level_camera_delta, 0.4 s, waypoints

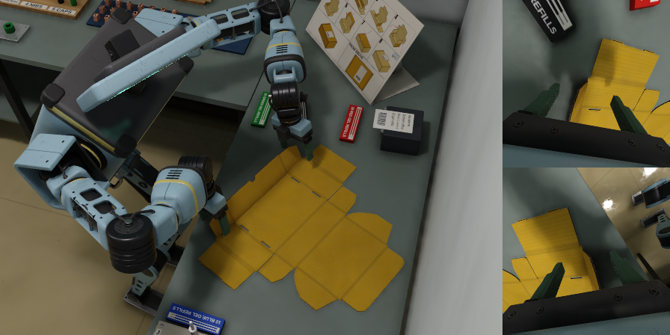R -161 1379 860, 14 98 -14, -72 20 67, 80. L 72 1378 1106, 15 98 -14, 72 -20 -66, 90. Base. Camera 2229, -4 80 60, 100 4 0

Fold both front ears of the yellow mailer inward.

R504501497497499498458 L499501499497499498455 B500500500
